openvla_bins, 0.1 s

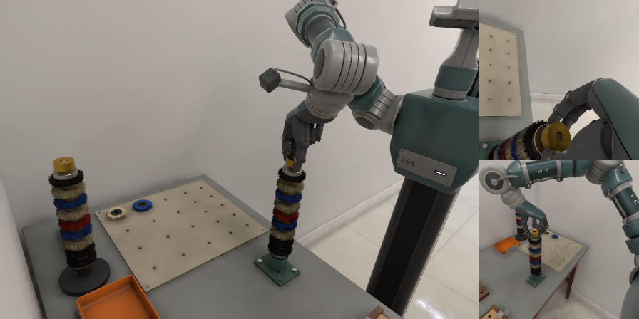R 108 0 606, -7 90 43, -11 -43 90, 26, tips 14 25 124, 24 65 125, 6 66 125, -10 42 56, -22 42 51. Base. Camera 535, 8 -90 -43

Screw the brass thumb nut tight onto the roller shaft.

128 128 128 125 165 145 29 128 128 128 128 128 128 128 128 128 128 128 128 128 128 128 128 128 128
